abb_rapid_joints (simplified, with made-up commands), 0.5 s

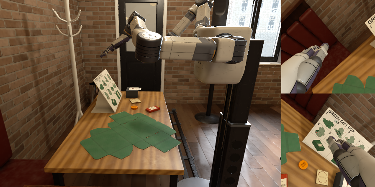R joints 17 143 -49 143 58 -7 64, 326 -406 1160, 0 0 -100, 100 0 0, 30, tips 56 104 74, 27 144 97, 4 153 102, -18 145 97, -40 121 88. L joints 92 13 -71 95 60 -97 67, 556 -45 1259, -4 0 -100, -99 15 4, 30, tips 55 -104 75, 27 -143 97, 5 -153 102, -17 -145 97, -39 -121 88. Torso joints 837. Base. Camera 417 995 1413, 2 -94 -33, -100 -2 0
T_ROB_R: MoveAbsJ [16.8,143.0,-49.1,142.9,58.0,-7.4,64.0], v10, fine, tool0;
T_ROB_R: g_MoveTo 29.8;
T_ROB_R: Set_thumb [55.6,103.6,74.0];
T_ROB_R: Set_index [26.8,143.6,96.8];
T_ROB_R: Set_middle [4.4,153.3,102.0];
T_ROB_R: Set_ring [-17.5,145.1,97.4];
T_ROB_R: Set_little [-39.7,120.5,88.3];
T_ROB_L: MoveAbsJ [91.6,13.0,-71.3,95.1,59.8,-96.6,67.0], v10, fine, tool0;
T_ROB_L: g_MoveTo 29.6;
T_ROB_L: Set_thumb [55.4,-103.7,74.6];
T_ROB_L: Set_index [26.7,-143.3,96.9];
T_ROB_L: Set_middle [4.7,-153.3,101.6];
T_ROB_L: Set_ring [-17.3,-144.9,97.3];
T_ROB_L: Set_little [-39.3,-120.6,88.2];
Set_torso [837.2];
Set_base [0.0,0.0,0.0];

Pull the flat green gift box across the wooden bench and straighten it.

T_ROB_R: MoveAbsJ [17.1,142.6,-49.1,143.0,57.8,-7.9,64.0], v10, fine, tool0;
T_ROB_R: g_MoveTo 29.5;
T_ROB_R: Set_thumb [55.7,103.6,73.9];
T_ROB_R: Set_index [27.0,143.3,96.9];
T_ROB_R: Set_middle [4.4,153.1,102.0];
T_ROB_R: Set_ring [-17.4,145.1,97.5];
T_ROB_R: Set_little [-39.7,122.4,85.8];
T_ROB_L: MoveAbsJ [74.4,11.6,-63.8,101.4,49.6,-95.6,58.9], v200, fine, tool0;
T_ROB_L: g_MoveTo 30.1;
T_ROB_L: Set_thumb [55.6,-103.5,74.6];
T_ROB_L: Set_index [26.7,-143.6,96.3];
T_ROB_L: Set_middle [4.6,-153.7,101.1];
T_ROB_L: Set_ring [-17.2,-145.1,97.2];
T_ROB_L: Set_little [-40.1,-122.7,85.4];
Set_torso [838.5];
Set_base [0.1,-0.2,0.0];
